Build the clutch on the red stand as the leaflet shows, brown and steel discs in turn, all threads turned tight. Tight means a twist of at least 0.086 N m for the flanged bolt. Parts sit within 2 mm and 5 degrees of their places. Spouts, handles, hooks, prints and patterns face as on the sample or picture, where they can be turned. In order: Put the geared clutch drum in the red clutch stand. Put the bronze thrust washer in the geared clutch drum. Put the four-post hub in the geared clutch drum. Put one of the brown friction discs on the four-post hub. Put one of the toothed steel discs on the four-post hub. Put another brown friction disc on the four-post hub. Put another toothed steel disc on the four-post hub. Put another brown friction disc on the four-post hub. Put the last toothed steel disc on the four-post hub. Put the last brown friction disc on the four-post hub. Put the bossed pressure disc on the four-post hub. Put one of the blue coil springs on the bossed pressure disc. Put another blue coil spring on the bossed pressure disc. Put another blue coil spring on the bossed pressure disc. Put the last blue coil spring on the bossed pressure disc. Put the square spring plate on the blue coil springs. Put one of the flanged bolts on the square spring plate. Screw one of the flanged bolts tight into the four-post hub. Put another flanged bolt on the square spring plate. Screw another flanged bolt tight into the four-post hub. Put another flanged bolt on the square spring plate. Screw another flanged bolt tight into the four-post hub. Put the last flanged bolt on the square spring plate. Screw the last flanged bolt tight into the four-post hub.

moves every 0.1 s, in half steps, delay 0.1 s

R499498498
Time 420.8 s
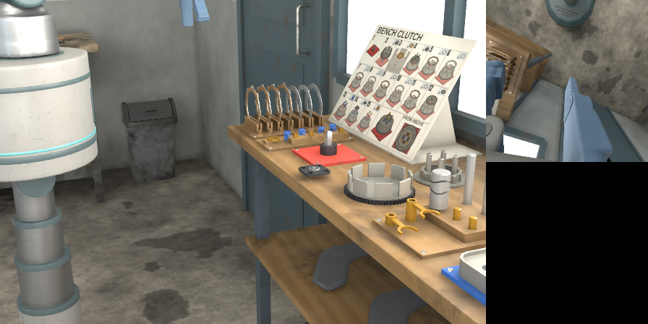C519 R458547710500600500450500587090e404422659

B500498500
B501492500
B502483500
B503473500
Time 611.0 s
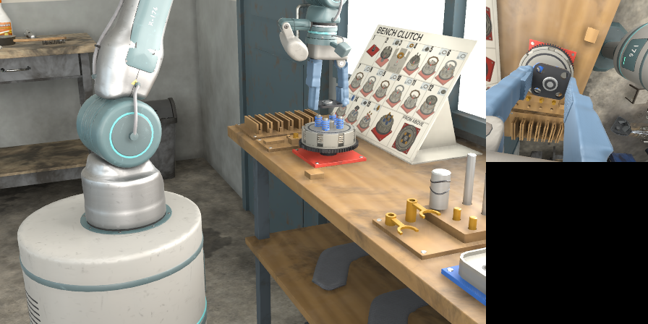C519 R539584594491600499405492470055e473480547

R501512506
hold
hold
hold
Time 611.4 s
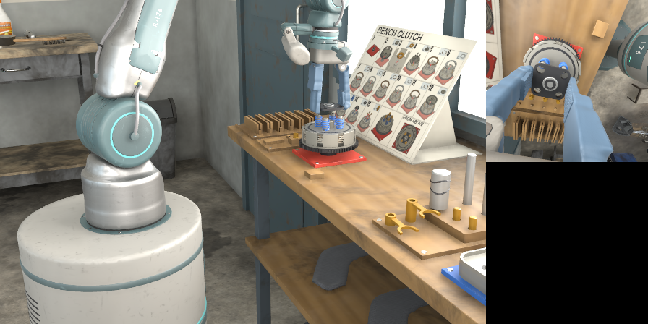C519 R540586596492600500405492470055e474481548

R499508498
R501518497497502499500
R501520497
R500516500
R499512498
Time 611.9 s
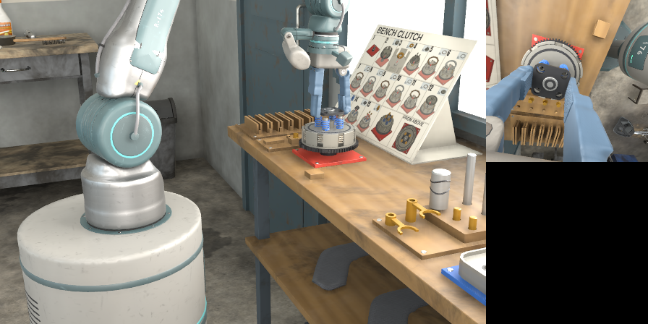C519 R540590596492600499405492471055e476482549

R499510498
hold
hold
R499498498
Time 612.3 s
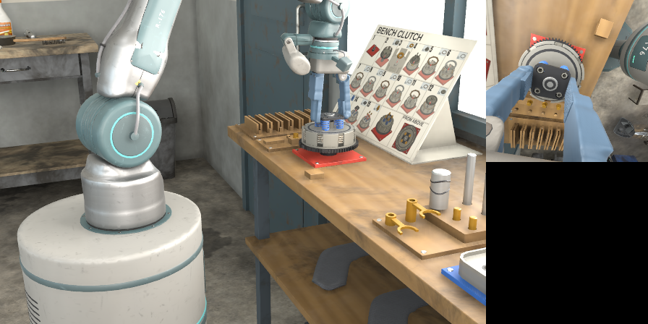C519 R540592596492600499405492471055e476482550

hold
R499500498500502500510
R499500498500502500509
R499500498500500500500
hold
R499496498
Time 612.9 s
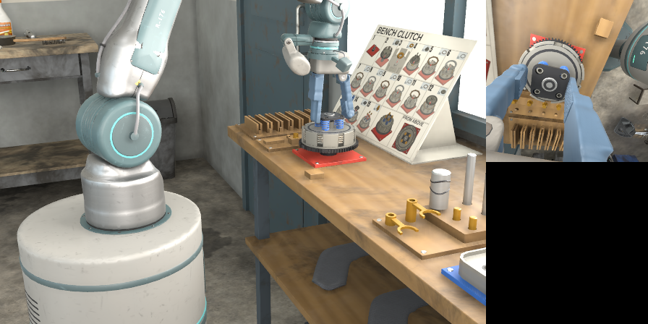C519 R540592596492600499405492471064e476482550

R497490499
R496480497
R495472498
R497468499
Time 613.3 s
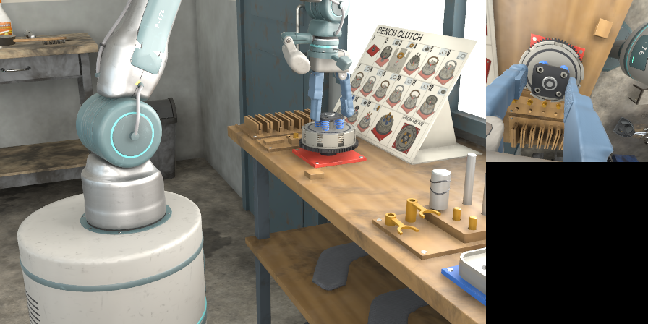C519 R540590596492600499405492471064e475481549

R497478499
hold
hold
hold
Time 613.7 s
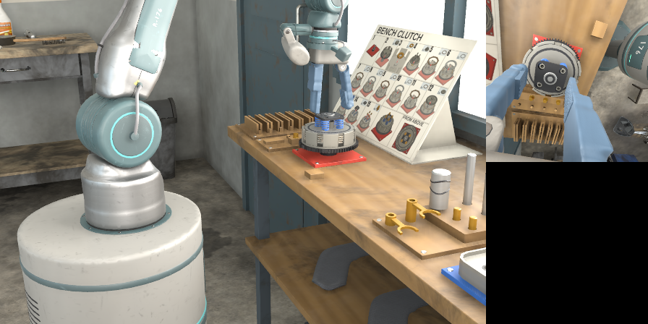C519 R540587596492600499404492471064e474481548

R499490521499488503460
R497486546499472507460
R496494571494448512460
R495508582490428516462
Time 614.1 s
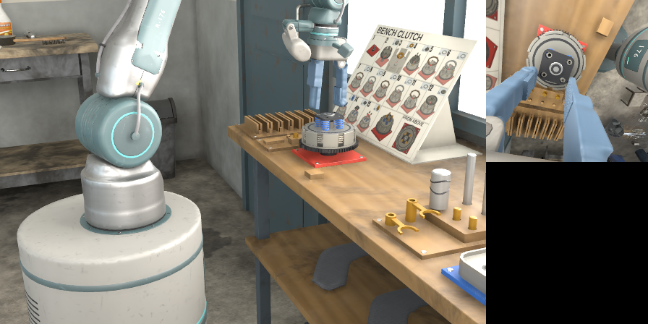C519 R540585604488599496412487454025e478484554

R496528584485416516500
R496544575485412516500
R495560560484418512500
R497566544486428509500
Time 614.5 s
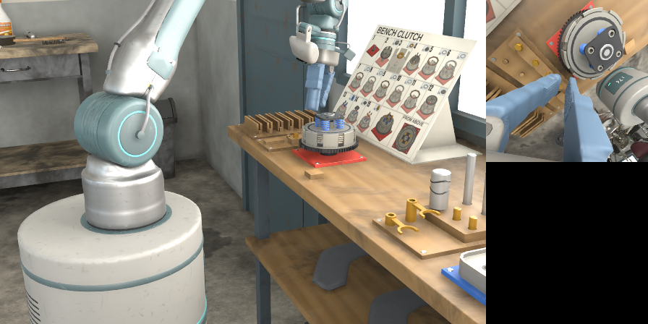C519 R539594620485596476456472415013e486497572

R500560527489448505500
R502544513495468503500
R502522504497484499500
R499506498
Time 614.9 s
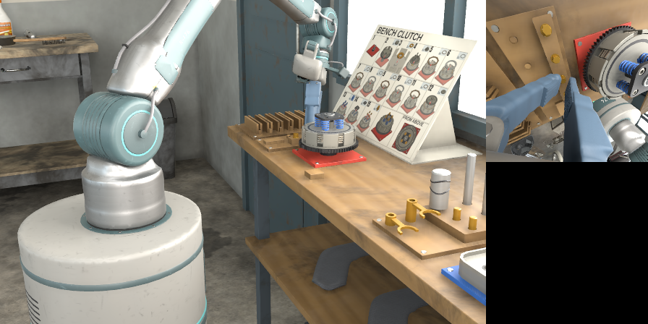C519 R539604624491594467481466408013e488503580

hold
hold
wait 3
R500496496
hold
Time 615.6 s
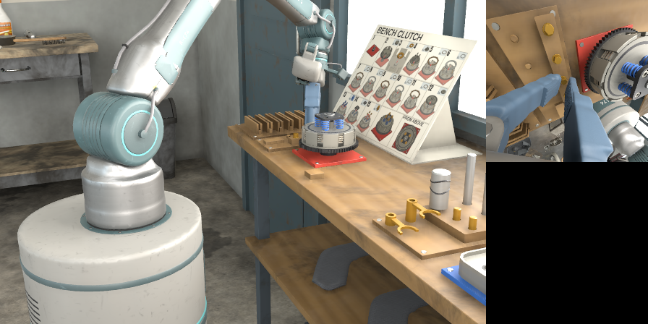C519 R539604624491594467481466408013e488503580

hold
hold
R497506493500504500500
R494514487500508500500
R497518488
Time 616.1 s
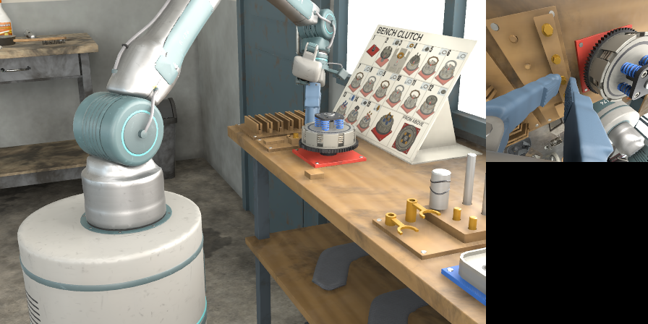C519 R539605623491594467480466408013e488503580

R498516492500504500500
R498512496
R499508498
R499504498
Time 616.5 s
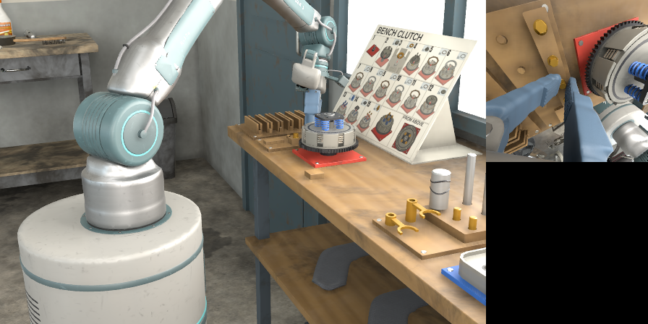C519 R539608622490594467477466409013e489504580

hold
hold
R499500498501500502488
hold
hold
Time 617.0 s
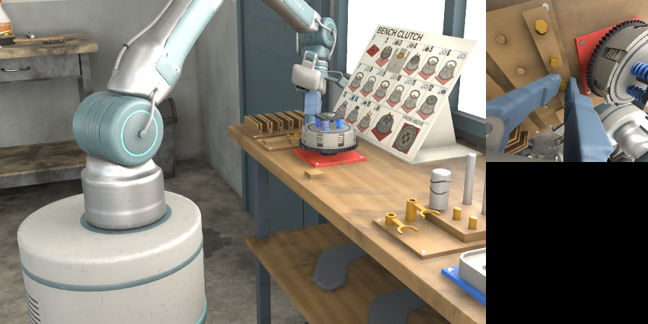C519 R539609622489594467477466409011e489504581

hold
hold
hold
hold
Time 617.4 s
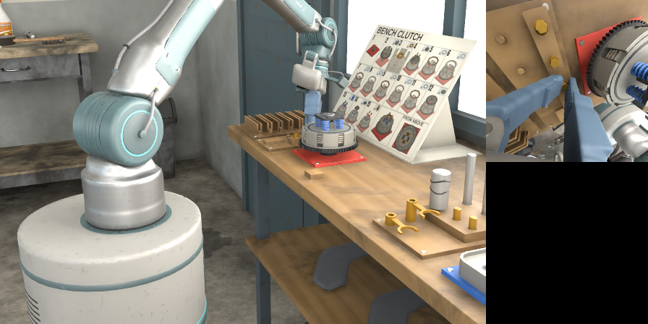C519 R539609622489594467477466409009e489504581

hold
R499494498
R499488498
R501482497
R500480496
hold
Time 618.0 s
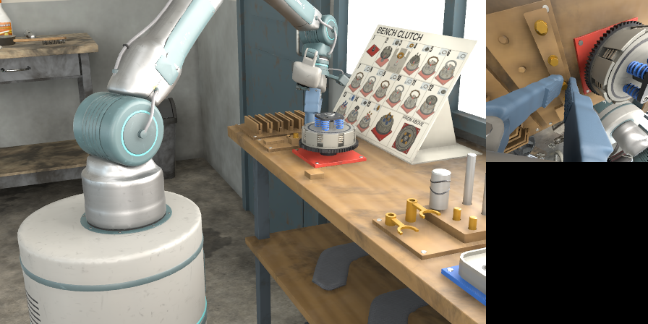C519 R539606622489594468477466409009e488503580

hold
R499498498
hold
R499494498
R498484496
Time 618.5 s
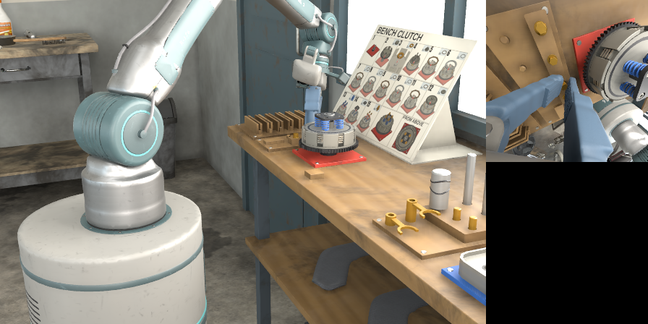C519 R539606622489594467477466409009e488503580

R500472496
R502456490500506500500
R504446485500512500500
R508440476500516500500
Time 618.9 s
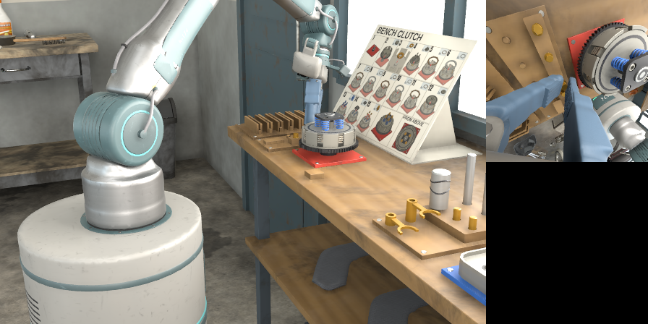C519 R539598621488594468474466410009e487501577

R512442470498520501500
R515448462498524501500
R518454454498528501500
R520460448498528501500
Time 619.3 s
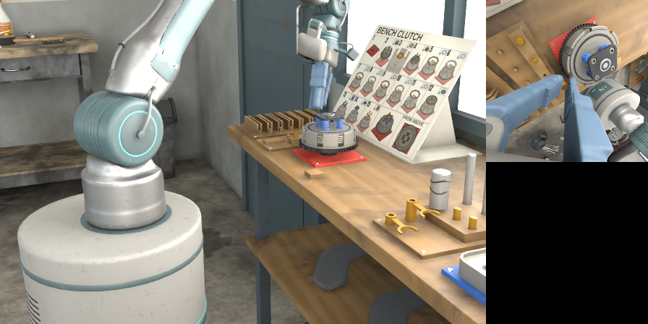C519 R542588614482594470459465416009e488497571

R522468445498528501500
R523478442498526501500
R523484442498526501500
R522490443498522501500
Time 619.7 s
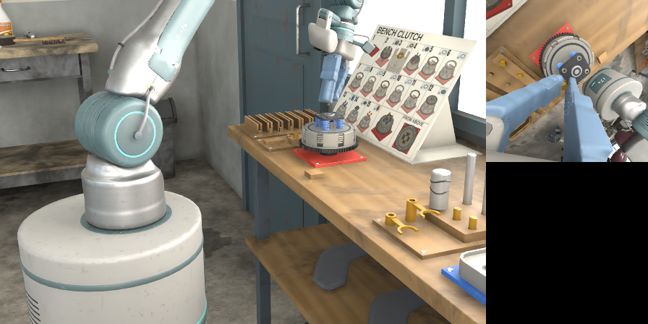C519 R547583603476593473444464425009e490495564

R521496446498518501500
R517502456498512501500
R512506470500508500500
R504510485499504498500
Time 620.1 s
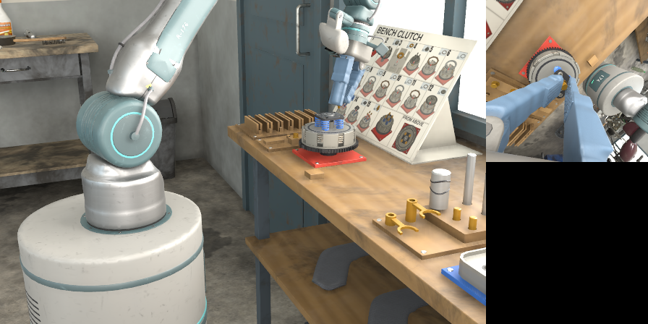C519 R551583594473593475437463432009e493494560

R501512493
hold
hold
hold
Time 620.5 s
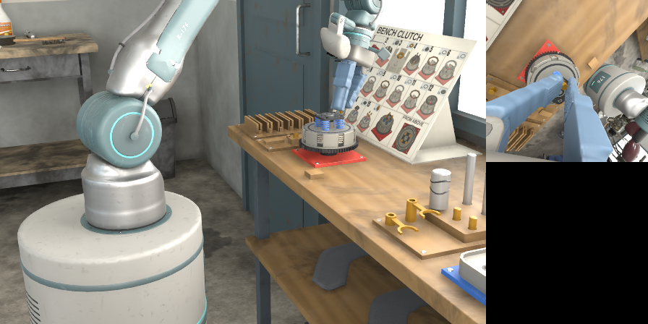C519 R551585593473593475436463432009e493495560

hold
hold
R497498499
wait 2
R497502499496500502500
R496506500493498503500
R496510500
R497508499
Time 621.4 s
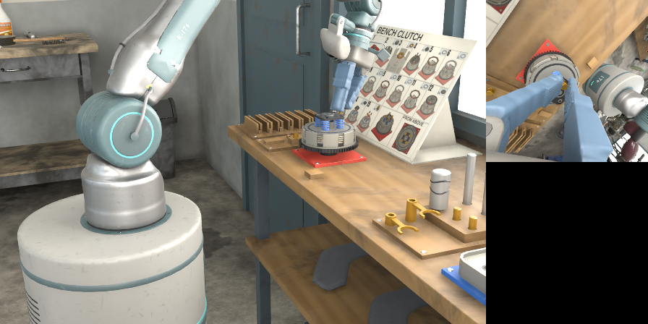C519 R551586593472592472438460433009e494496562

R498506496500500500500
R499506498
R499504498
hold
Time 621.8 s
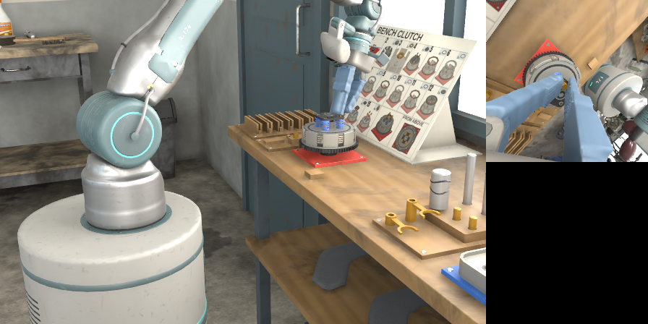C519 R551588593472592471438460433009e495497562

hold
R496502500500536500500
R495502503500572500500
R495502504500598500500
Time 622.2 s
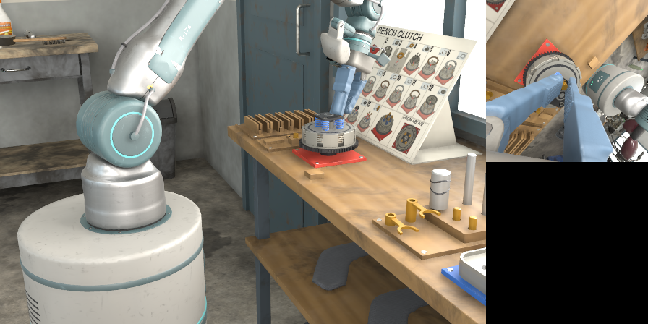C519 R551588594468592476428460444009e496497560

R496502506498608501500
R499502507500616500500
R501502506499618498500
R502502508499618498500
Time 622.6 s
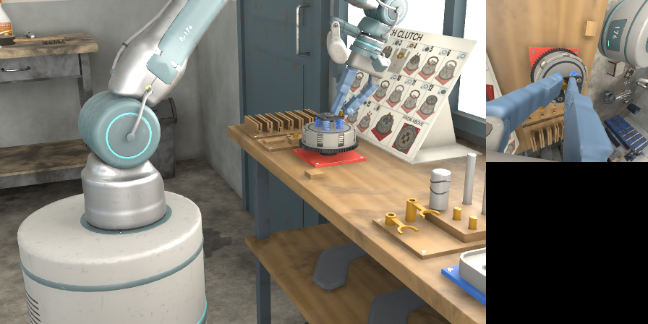C519 R551588595459591505409459510009e496494552

R503500507500616500500
R504500505500618500500
R506500504498618501500
R507500501498618501500
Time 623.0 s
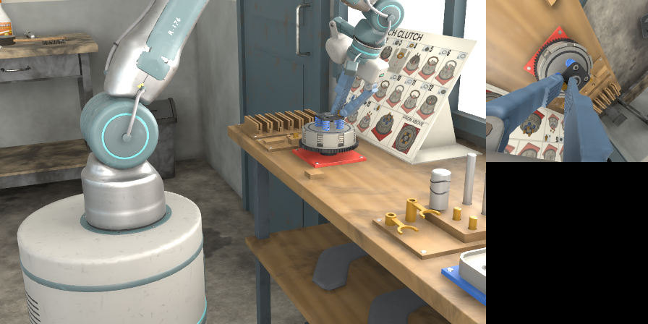C519 R552588597476591533446459573009e487485543

R507500501498614501500
R505500497500598500500
R504498498500576500500
R501498497500542500500
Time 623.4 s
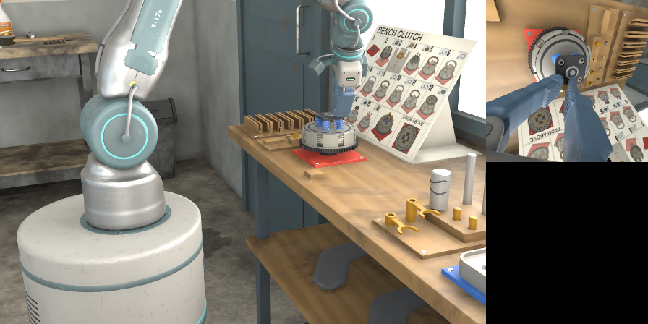C519 R553588597504591541510459591009e475479540

R499498498500516500500
hold
hold
R499500498500500500510
